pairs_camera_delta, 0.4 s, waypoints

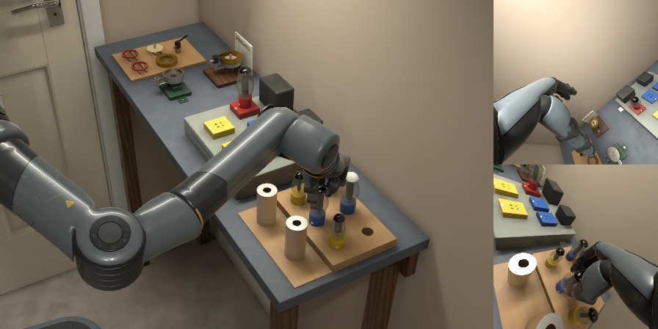R 135 57 1249, -1 77 63, 47 -55 69, 26, tips 16 26 123, 25 68 125, 6 68 125, -13 40 62. L -119 -488 1399, 0 78 63, -93 23 -29, 96, tips 17 13 122, 29 -106 123, 6 -107 125, -18 -107 121. Camera 898, 0 -78 -63

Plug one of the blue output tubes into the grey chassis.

R: position x=+0 y=-6 z=-5 grip=-15 thumb thumb_x=+5 thumb_y=+38 thumb_z=-17 index index_x=-2 index_y=-22 index_z=-8 middle middle_x=+0 middle_y=-22 middle_z=-10 ring ring_x=+0 ring_y=+1 ring_z=-4 | L: position x=+0 y=+0 z=+0
